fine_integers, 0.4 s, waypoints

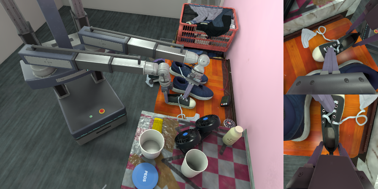R 571 415 33, 15 14 -98, 69 -72 0, 49. L 635 497 63, 18 -50 -85, -91 -41 5, 0. Camera 1034 -57 912, -52 31 -80, 53 85 -1
57054,41503,3258,-28325,-11385,-2987,4865,63522,49652,6340,23074,-14621,6184,0

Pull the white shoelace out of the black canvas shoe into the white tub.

56919,41313,3240,-28309,-11307,-2917,3881,63641,50059,6600,22925,-14568,6450,0
